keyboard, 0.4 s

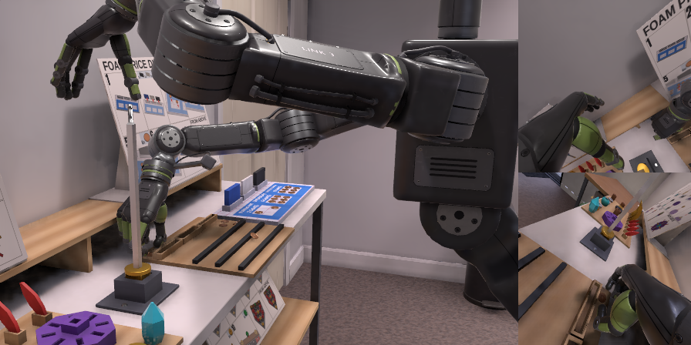R -207 385 981, 0 100 0, -34 0 -94, 18, tips 17 24 106, 17 70 108, 7 44 74, -10 40 66, -21 39 59. L -253 71 889, 0 100 0, 95 0 -31, 96, tips 15 12 123, 21 -106 124, 4 -106 125, -13 -107 122, -28 -104 102. Base. Camera 395, 0 22 97, 100 -1 0

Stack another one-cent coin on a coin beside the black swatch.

R> d1 w1
